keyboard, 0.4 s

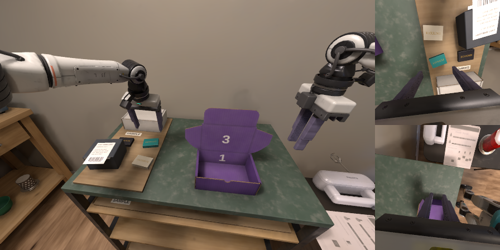R 344 295 333, 0 100 0, -12 0 -99, 30. L -174 363 515, -2 97 25, -99 -5 10, 97. Base. Camera 1375, 0 57 82, 100 0 0

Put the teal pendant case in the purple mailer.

L> a7 w10 i1 q10 l2
